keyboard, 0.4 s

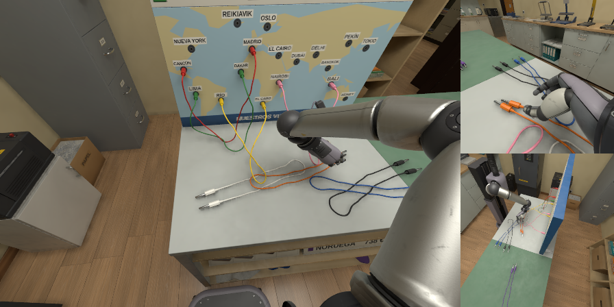R 319 418 363, 60 67 44, 52 9 -85, 15, tips 12 20 104, 12 59 105, 5 37 62, -8 34 55. Base. Head -6 49. Camera 489, 0 75 66, 100 0 0

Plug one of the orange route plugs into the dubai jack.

> d8 f10 w3 k2 x1
